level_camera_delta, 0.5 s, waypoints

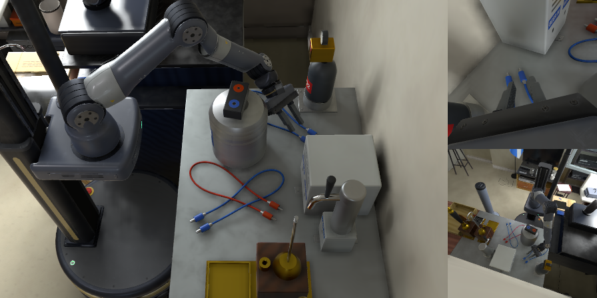R 177 1262 925, 53 62 -58, -74 0 -68, 31. Base. Camera 2097, -4 83 55, 100 4 0

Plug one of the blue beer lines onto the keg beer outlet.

R527537471499493500500 B500500500
